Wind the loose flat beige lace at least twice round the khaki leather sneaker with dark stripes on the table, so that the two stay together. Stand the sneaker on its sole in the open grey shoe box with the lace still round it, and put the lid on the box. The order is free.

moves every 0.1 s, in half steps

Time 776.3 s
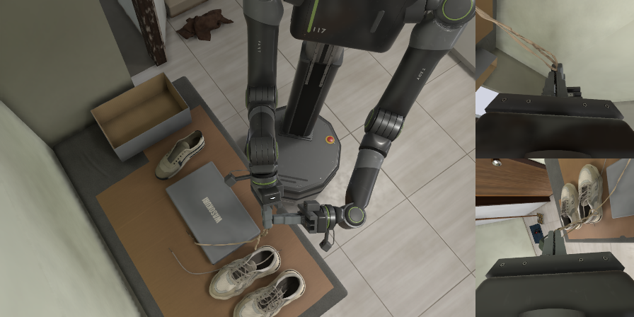C568 R523759308510573433476567570001e521757407 L526757312401489493513417446003e609752383

hold
hold
hold
hold
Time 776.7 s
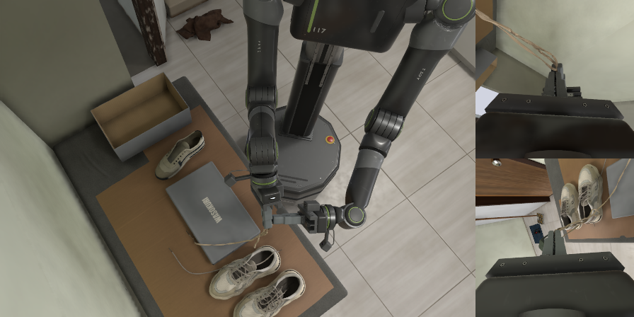C568 R523759308510573433476567570001e521757407 L526757312401489493513417446001e609752383

hold
hold
hold
hold
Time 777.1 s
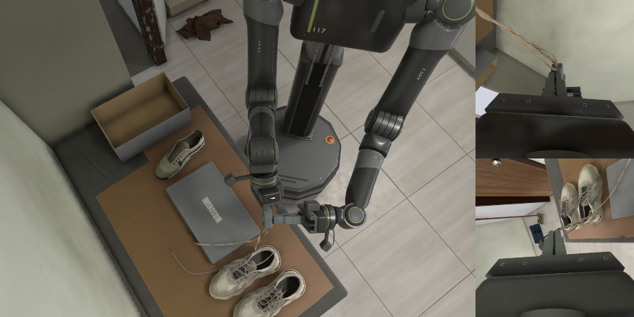C568 R523759308510573433476567570001e521757407 L526757312401489493513417446001e609752383

hold
hold
hold
hold
hold
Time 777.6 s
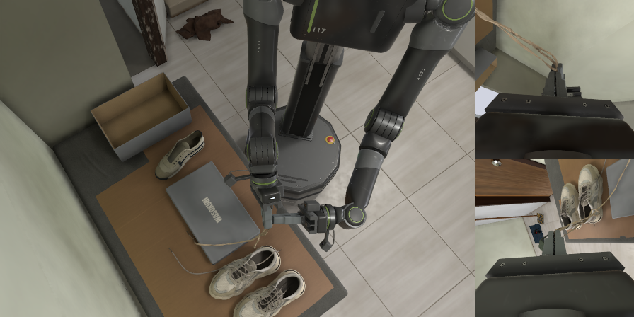C568 R523759308510573433476567570001e521757407 L526757312401489493513417446001e609752383

R501498502500500500522
hold
hold
hold
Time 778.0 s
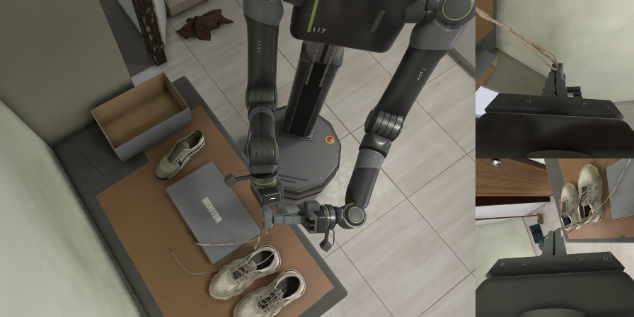C568 R523759308510573433476567570005e521757407 L526757312401489493513417446001e609752383

hold
hold
hold
hold
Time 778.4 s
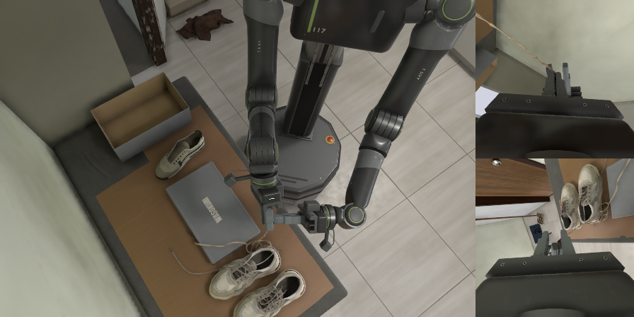C568 R523759308510573433476567570023e521757407 L526757312401489493513417446001e609752383

R501498504500500500508
R501496504
R498494514500502500511 L505498504
R494490528502504499500 L515498503
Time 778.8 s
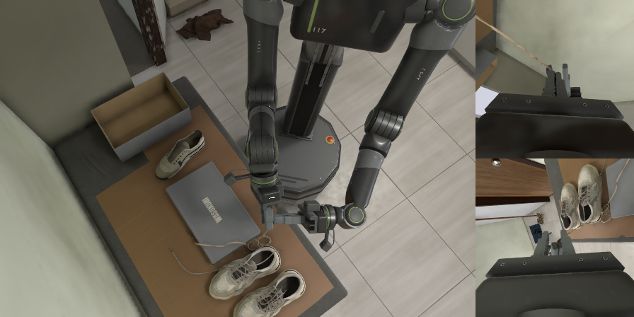C568 R522758309509573433477567570023e521757407 L526757312401489493513417446001e610752383

R487496545506506495500 L532500503499500498500
R478508563511510494500 L553504497499500496500
R468524573514514492500 L573508487498498491500
R461540581518518491500 L587510478497498487500
